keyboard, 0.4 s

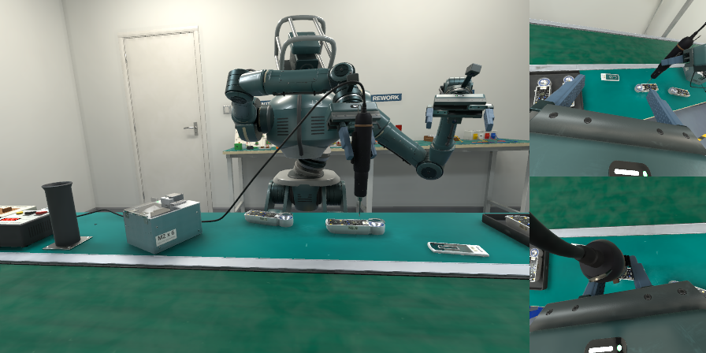R 207 69 589, 4 83 -56, -100 -1 -9, 40. L 474 18 673, -46 48 -74, -87 -8 49, 110. Base. Camera 1019, -1 19 98, 100 4 0

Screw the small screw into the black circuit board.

R> x18
